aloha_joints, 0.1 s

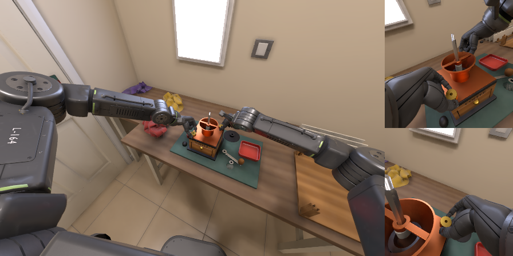R joints 76 34 -85 97 42 -61 96, 610 -49 131, 11 42 -90, 97 -24 0, 13, tips 12 22 105, 13 59 105, 5 36 62, -8 33 55, -18 33 50. L joints 108 41 -128 104 87 -19 53, 541 83 130, -16 -40 -90, -94 35 1, 13, tips 12 -21 105, 13 -57 105, 5 -37 62, -8 -34 55, -18 -33 50. Torso joints 700. Base. Camera 135 15 573, 70 12 -70, 18 -98 0
[1.889, 0.722, -2.236, 1.810, 1.523, -0.330, 0.923, 0.16, 0.012, -0.021, 0.105, 0.013, -0.057, 0.105, 0.005, -0.037, 0.062, -0.008, -0.034, 0.055, -0.018, -0.033, 0.050, 1.327, 0.594, -1.478, 1.701, 0.739, -1.058, 1.670, 0.16, 0.012, 0.022, 0.105, 0.013, 0.059, 0.105, 0.005, 0.036, 0.062, -0.008, 0.033, 0.055, -0.018, 0.033, 0.050, 0.700, 0.000, 0.000, 0.000]

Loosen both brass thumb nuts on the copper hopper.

[1.872, 0.729, -2.214, 1.800, 1.564, -0.340, 0.861, 0.00, 0.014, -0.030, 0.102, 0.014, -0.046, 0.103, 0.005, -0.036, 0.060, -0.008, -0.034, 0.053, -0.018, -0.033, 0.049, 1.328, 0.587, -1.477, 1.694, 0.740, -1.070, 1.678, 0.00, 0.013, 0.032, 0.102, 0.014, 0.049, 0.103, 0.005, 0.036, 0.060, -0.008, 0.034, 0.053, -0.018, 0.033, 0.048, 0.699, 0.000, 0.000, 0.000]
